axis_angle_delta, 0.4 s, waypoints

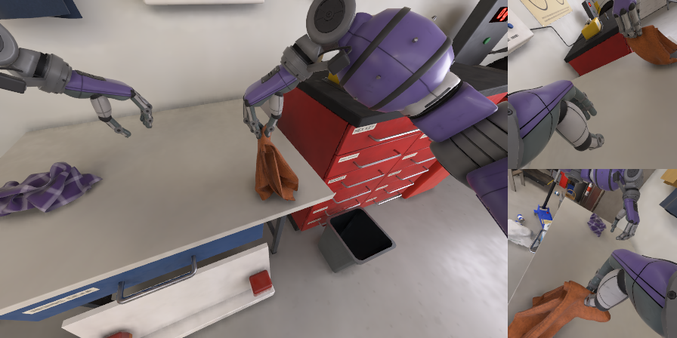R 530 -18 271, -1 0 -100, 0 100 0, 2, tips 14 35 125, 20 52 126, 4 52 126, -13 47 122. L 558 291 269, 7 -6 -100, -70 71 -9, 35, tips 15 -21 124, 21 -72 125, 4 -72 125, -13 -73 121. Base. Head 0 46. Camera 191 0 498, 70 0 -72, 0 -100 0

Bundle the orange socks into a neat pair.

right position: 3.5 6.5 -7.1; rotation: 0.27 -0.93 -0.24 0.4; gripper: 0.0; thumb: 0.3 2.0 -0.7; index: 0.0 -1.2 -0.5; middle: 0.1 -0.6 -0.3; ring: 0.0 0.0 0.0
left position: 0.0 0.0 0.0; gripper: 3.5; thumb: 0.0 0.0 0.0; index: 0.0 0.0 0.0; middle: 0.0 0.0 0.0; ring: 0.0 0.0 0.0
base: 0.0 0.0 0.0
head: 0.1 0.0
